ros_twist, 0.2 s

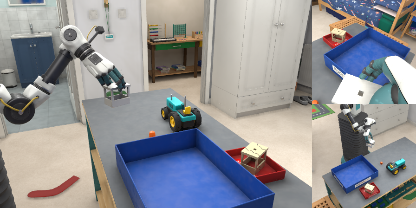R 541 -358 276, 44 1 -90, 3 -100 0, 54, tips 15 11 124, 24 80 125, 6 80 125, -10 43 56, -22 42 51. Base. Camera 78 -1169 561, 58 73 -37, 78 -63 -2

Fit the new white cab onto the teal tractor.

twist: {linear: {x: -0.013, y: 0.014, z: 0.011}, angular: {x: -0.01, y: -0.01, z: 0.00}}
gripper: {position: 0.039}
thumb: {thumb_x: 0.000, thumb_y: 0.000, thumb_z: 0.000}
index: {index_x: 0.000, index_y: 0.000, index_z: 0.000}
middle: {middle_x: 0.000, middle_y: 0.000, middle_z: 0.000}
ring: {ring_x: 0.000, ring_y: 0.000, ring_z: 0.000}
little: {little_x: 0.000, little_y: 0.000, little_z: 0.000}
cmd_vel: {linear: {x: 0.031, y: -0.057}, angular: {z: 0.13}}
